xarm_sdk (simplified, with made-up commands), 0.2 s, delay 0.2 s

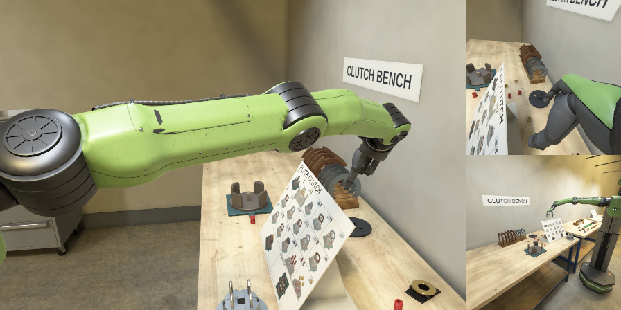R 361 -783 295, 26 26 -93, 68 -73 -1, 46, tips 15 5 125, 15 88 126, 6 44 74, -10 40 67. Base. Camera -346 -288 646, 92 -23 -32, -26 -96 -5
arm.set_servo_cartesian([360.8, -783.4, 294.8, -179.1, -21.3, 42.8])
arm.set_gripper_position(403)
arm.move_thumb(15.2, 5.4, 124.9)
arm.move_index(15.4, 88.4, 125.8)
arm.move_middle(6.0, 43.6, 74.3)
arm.move_ring(-10.0, 40.2, 66.6)
base.move(0.0, 0.0, 0.0)

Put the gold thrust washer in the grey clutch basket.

arm.set_servo_cartesian([354.8, -783.8, 296.7, -179.3, -21.4, 42.8])
arm.set_gripper_position(404)
arm.move_thumb(15.3, 5.1, 124.9)
arm.move_index(15.5, 88.6, 125.8)
arm.move_middle(6.0, 43.6, 74.4)
arm.move_ring(-10.0, 40.2, 66.7)
base.move(37.8, -0.8, -2.9)
